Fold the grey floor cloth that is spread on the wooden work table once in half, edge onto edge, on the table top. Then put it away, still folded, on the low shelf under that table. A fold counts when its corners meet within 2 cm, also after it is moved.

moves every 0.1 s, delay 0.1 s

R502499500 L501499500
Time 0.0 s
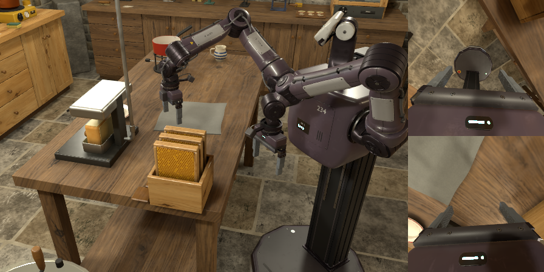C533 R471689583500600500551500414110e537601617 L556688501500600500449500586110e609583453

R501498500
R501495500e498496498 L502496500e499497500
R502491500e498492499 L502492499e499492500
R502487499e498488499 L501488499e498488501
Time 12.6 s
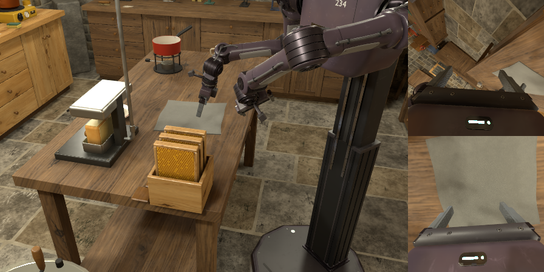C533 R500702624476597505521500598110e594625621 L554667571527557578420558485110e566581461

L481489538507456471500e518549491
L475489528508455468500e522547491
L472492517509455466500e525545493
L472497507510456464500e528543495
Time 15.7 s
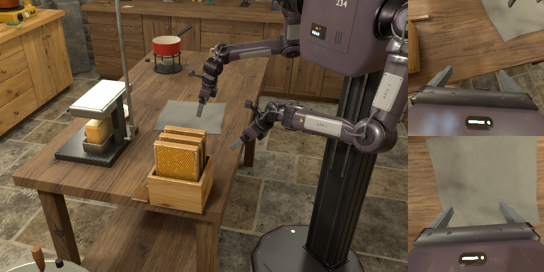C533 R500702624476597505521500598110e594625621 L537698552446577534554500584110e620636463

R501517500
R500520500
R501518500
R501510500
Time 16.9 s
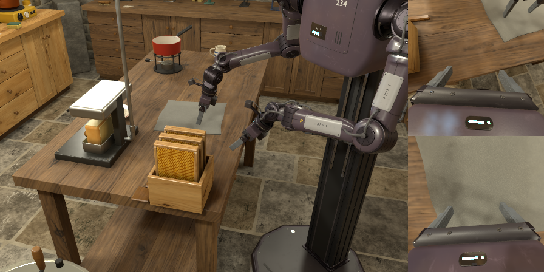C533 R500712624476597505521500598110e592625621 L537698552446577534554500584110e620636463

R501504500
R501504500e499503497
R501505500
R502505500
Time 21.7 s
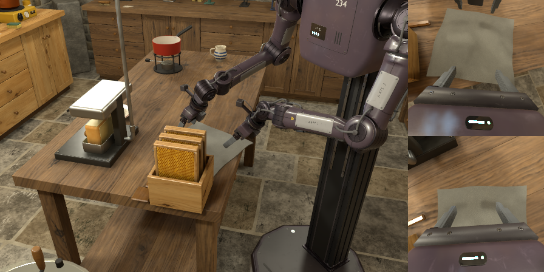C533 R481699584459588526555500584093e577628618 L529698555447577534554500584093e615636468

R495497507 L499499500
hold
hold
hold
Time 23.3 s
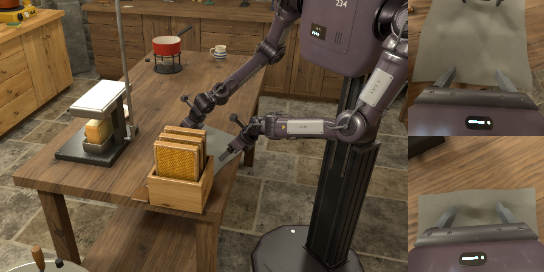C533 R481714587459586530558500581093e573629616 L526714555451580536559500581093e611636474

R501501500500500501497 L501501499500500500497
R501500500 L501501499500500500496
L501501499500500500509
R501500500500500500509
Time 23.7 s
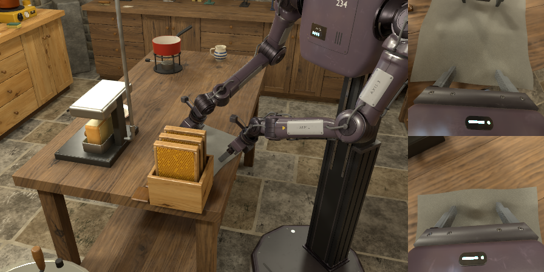C533 R481715587458586529558500581093e573630615 L526715555451579536559500581093e611636475

hold
hold
hold
hold
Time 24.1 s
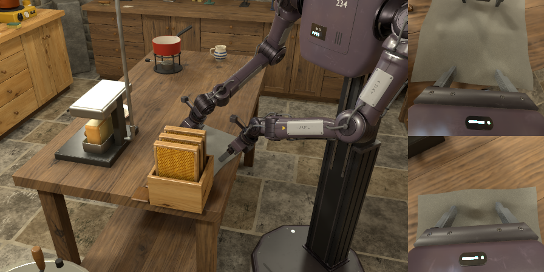C533 R481715587458586530558500581092e573630615 L526715555451579536559500581092e611636475

hold
L501502500
R501501500
L502502499
hold
L502502499499500500500
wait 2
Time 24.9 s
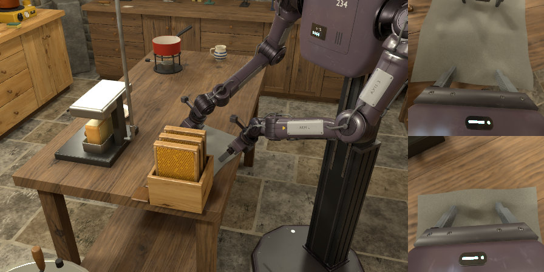C533 R481715587458586530558500581092e573630615 L526715555450579536559500581092e611636475

R501500500500500500490 L501502499500500500490
R501501500500500500490 L501502499500500500490
R501501500499500500490 L502502499499500500490
hold
R501501500500500500490
R501500499500500500490 L501502498500500499490
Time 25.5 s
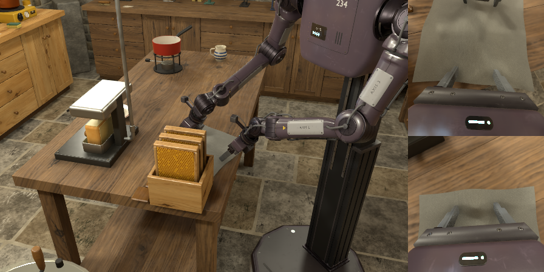C533 R481715587459586529559501581078e573630615 L526715555450579536559500581082e611636475

R501500499500500500490 L501502498500500499490
R502501500500500500490 L501502499499500500490
R502501500500500500490
R502501500500500500490 L501502499500500500490
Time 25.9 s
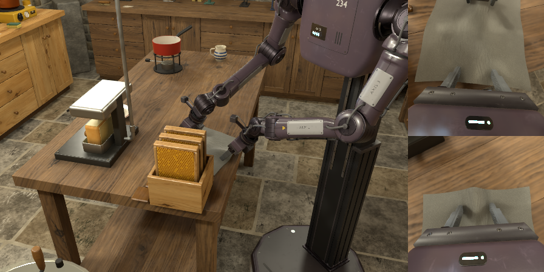C533 R481715587459586530559500581059e573630615 L526715555450579536559500581072e611636475

R501501500500500500490 L501502499500500500490
R501500500500500500490 L502502499499500500490
R501500500500500500490 L501503499499500500490
R501501500500500500490 L501502498500500499490
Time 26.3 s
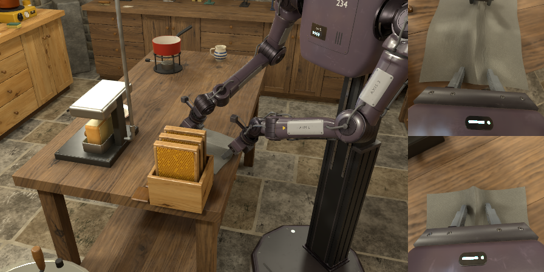C533 R481715587459586530559500581039e573630615 L526715555450579536559500581052e611636475

R501501500500500500490 L501502498500500499490
R501500500500500499490 L501503499499500500490
R501500500500500499490 L501502499499499500490
R501501500500499500490 L502502499499499500490
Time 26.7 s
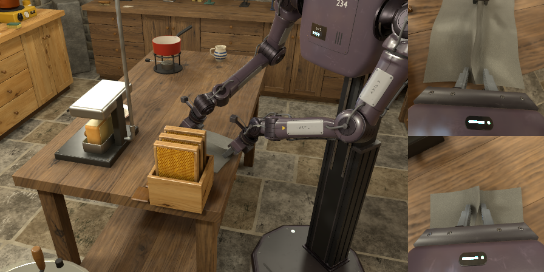C533 R481715587459586530559500581020e573630615 L526715555451579536559500581033e611636475

R502501500500499500490 L502502499500500500490
R502500500500500500493 L502502498500500500490
R502500500500500500495 L501503498499500500490
L501502499499500499493
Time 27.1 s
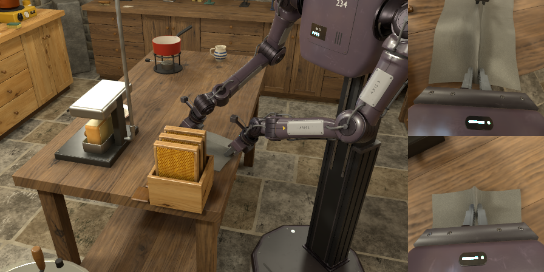C533 R481715587459586530559500581006e573630615 L526715555450579536559500581014e611636475

L502502499500500499493
L502502499500500500500
R502500500500500500490 L502502499
hold
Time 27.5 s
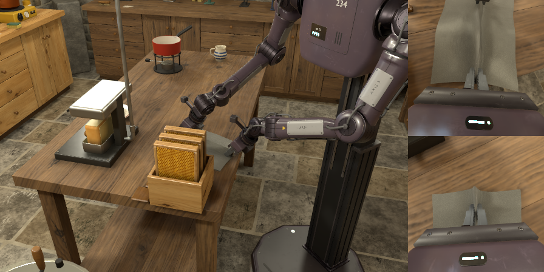C533 R481715587459586530558500581005e573630615 L526715555450579536559500581006e611636475

hold
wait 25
R501495501499500500500 L502496500499500500500
R502487502 L503489500
R502475503498500502500 L503477502498500501500e499498492
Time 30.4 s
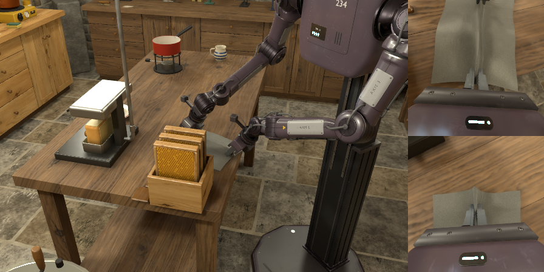C533 R481714588459587529558501581005e574630616 L526714555450579535559501581006e611636475

R502466505498500502500 L504466503497500502500e498498490
R502461506498501502500 L504460504497500502500e499498491
R503461506497501503500 L504461504497501502500
R504467509497503505500 L500468505497504505500
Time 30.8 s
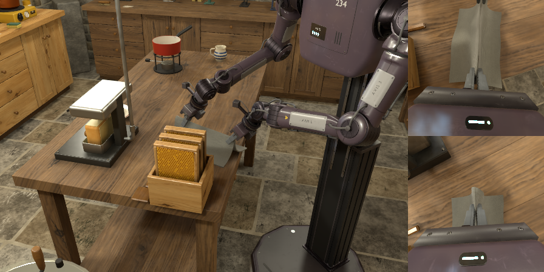C533 R482699590457586526559505581005e580627620 L527699556448579532559505581006e611635470

R506476512496507507500 L497476505497506507500
R509485514496510510500 L494485506496509508500
R513491516496512511500e516487513 L490491507495512510500
R514494517495513511500e516488510 L489494508495513511500
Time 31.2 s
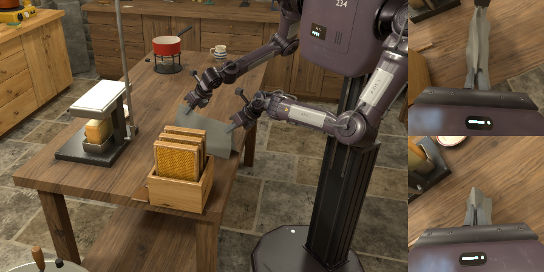C533 R485690596450582527566517573005e588623624 L525690559444575534567517573006e608634467

R514495517495513511500e514488510 L490494508496513512500
R514495517495513512500 L490494507496513512500
R514495518495514512500 L490494507495513511500
R514495518496514511500 L490495507495513511500
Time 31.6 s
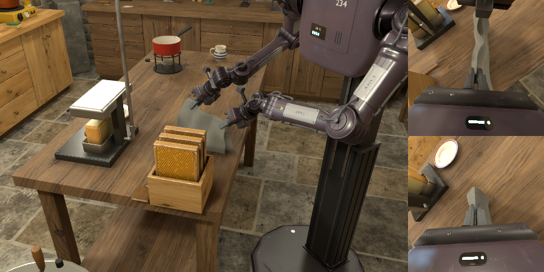C533 R491687605441575532576536554005e596617629 L519687563438567541576536554006e600629466

R514495518496513511500 L491495507495514511500
R515495517495513512500 L491494507496514511500
R515494517495513512500 L490494507496513512500
R515494518495514511500 L491495507495513512500
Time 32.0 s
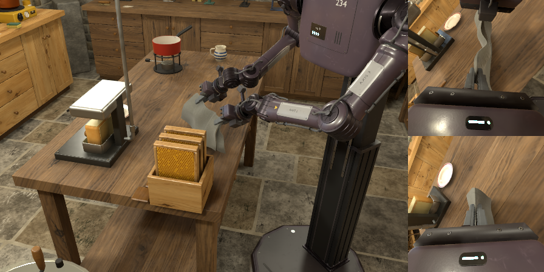C533 R497685613436567539577553536005e603615629 L514685566437559550577553535006e594625465

R515494519496514511500 L491494508495513511500
R515495519496513512500 L491495508496513511500
R515495518495513512500 L491495507496513511500e485488504
R515494518495513511500 L491494507495513511500
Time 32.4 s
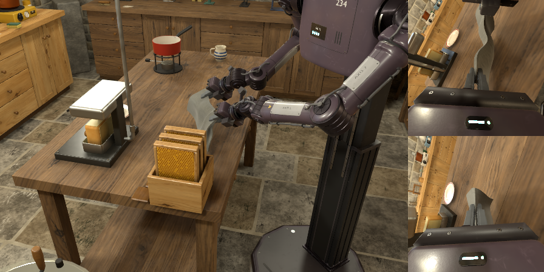C533 R503684620435559547573566518005e608614626 L510684570438553558573566517006e590622466

R516495517496513511500 L492495507495513511500
R517496517496513511500 L494496507496512511500
R519498515496512510500 L498498506496511510500
R525505510497509508500 L509504504497509507500
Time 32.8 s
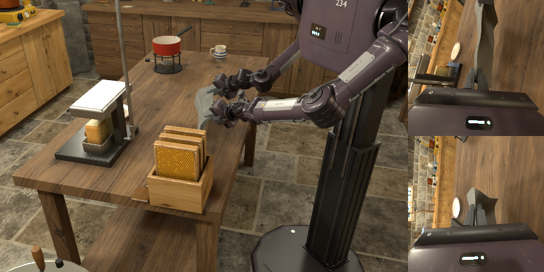C533 R511682629436552557562579498005e616614621 L506682573442547566561579497006e583616469

R532512505498507506500 L520512500498506505500
R536517501499504503500 L528519497499504503500
R538521499500503501500 L533523495500502501500
R537525498500503500500 L533525495500501500500
